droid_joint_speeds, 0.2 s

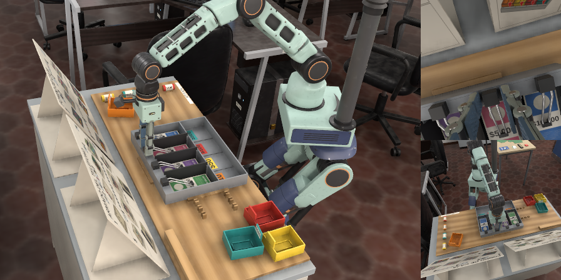R joints -18 43 13 78 -10 60 9, 561 256 80, 0 0 -100, 40 -92 0, 32. Torso joints 290. Base. Camera 453 1570 1103, -6 -80 -60, -100 2 7

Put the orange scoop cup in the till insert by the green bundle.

[0.00, -0.03, 0.00, -0.01, 0.01, 0.04, -0.01, 0.77, 0.000, 0.000, 0.000, 0.00]
